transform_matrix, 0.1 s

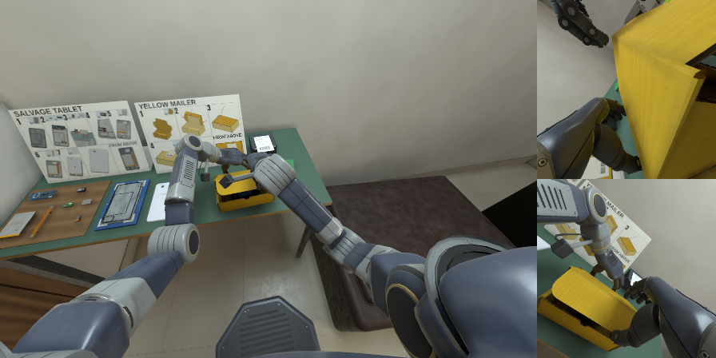R 505 -47 163, 23 2 -97, 97 7 23, 65, tips 15 9 125, 21 85 126, 4 93 125, -13 90 122, -28 91 109. L 653 19 54, 30 -10 -95, -2 99 -12, 80, tips 15 1 124, 22 -94 125, 4 -94 126, -12 -95 122, -27 -95 107. Base. Camera 110 -14 616, 64 -12 -76, -18 -98 0
right matrix: -0.070 0.971 0.227 0.505 0.998 0.069 0.016 -0.047 0.000 0.227 -0.974 0.163; gripper: 0.065; thumb: 0.015 0.009 0.125; index: 0.021 0.085 0.126; middle: 0.004 0.093 0.125; ring: -0.013 0.090 0.122; little: -0.028 0.091 0.109
left matrix: -0.955 -0.025 0.297 0.653 -0.058 0.993 -0.103 0.019 -0.292 -0.116 -0.949 0.054; gripper: 0.080; thumb: 0.015 0.001 0.124; index: 0.022 -0.094 0.125; middle: 0.004 -0.094 0.126; ring: -0.012 -0.095 0.122; little: -0.027 -0.095 0.107
base: 0.000 0.000 0.000

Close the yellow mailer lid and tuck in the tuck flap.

right matrix: -0.072 0.984 0.163 0.508 0.997 0.072 0.009 -0.046 -0.003 0.163 -0.987 0.177; gripper: 0.061; thumb: 0.015 0.010 0.126; index: 0.021 0.084 0.125; middle: 0.004 0.089 0.125; ring: -0.013 0.088 0.122; little: -0.028 0.087 0.109
left matrix: -0.954 -0.025 0.298 0.653 -0.058 0.993 -0.103 0.019 -0.293 -0.116 -0.949 0.054; thumb: 0.015 0.000 0.125; index: 0.021 -0.094 0.125; little: -0.027 -0.096 0.107
